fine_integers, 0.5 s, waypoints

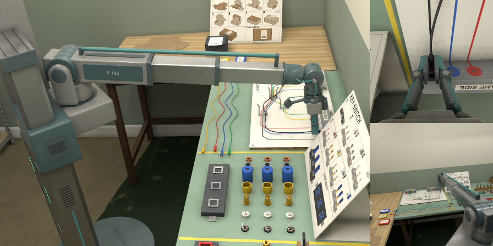R 767 -531 59, 5 -4 -100, 64 77 0, 10. Base. Camera -263 -1523 1005, 38 76 -53, 85 -51 -12
76694,-53093,5874,10413,28968,-353,964,0,0,0

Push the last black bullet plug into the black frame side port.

78037,-54249,5883,10410,28933,-384,0,-1,2,1
